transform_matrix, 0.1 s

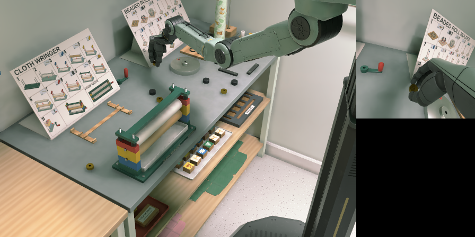R 692 -513 74, 9 7 -99, 59 -81 0, 19, tips 19 36 149, 30 75 150, 8 73 150, -14 51 67. Base. Camera 206 1189 1119, 17 -77 -62, -98 -22 0
matrix: 0.802 0.590 0.094 0.692 0.585 -0.808 0.074 -0.513 0.119 -0.005 -0.993 0.074; gripper: 0.019; thumb: 0.019 0.036 0.149; index: 0.030 0.075 0.150; middle: 0.008 0.073 0.150; ring: -0.014 0.051 0.067
base: 0.000 0.000 0.000

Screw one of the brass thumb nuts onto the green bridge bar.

matrix: 0.802 0.590 0.093 0.692 0.585 -0.807 0.074 -0.513 0.119 -0.005 -0.993 0.094; gripper: 0.004; thumb: 0.021 0.044 0.147; index: 0.030 0.070 0.149; middle: 0.008 0.069 0.148
